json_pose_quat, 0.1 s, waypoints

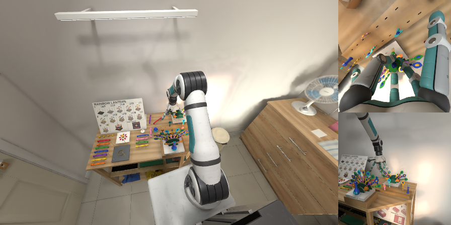R 645 -91 165, 4 -7 -100, 98 -17 5, 2, tips 0 -7 146, 101 -33 139, 7 7 148, -6 8 147, -101 -33 139. Base. Camera 17 161 938, 63 -22 -74, -32 -95 0
{"arm": {"position": [0.645, -0.091, 0.165], "rotation": [0.038, 0.764, 0.644, -0.007], "gripper": 0.002, "thumb": [0.000, -0.007, 0.146], "index": [0.101, -0.033, 0.139], "middle": [0.007, 0.007, 0.148], "ring": [-0.006, 0.008, 0.147], "little": [-0.101, -0.033, 0.139]}, "base": [0.000, 0.000, 0.000]}

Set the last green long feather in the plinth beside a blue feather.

{"arm": {"position": [0.669, -0.088, 0.186], "rotation": [0.066, 0.762, 0.643, -0.042], "gripper": 0.000, "thumb": [0.000, -0.003, 0.144], "middle": [0.002, 0.003, 0.144], "ring": [-0.002, 0.004, 0.144], "little": [-0.102, -0.033, 0.138]}}
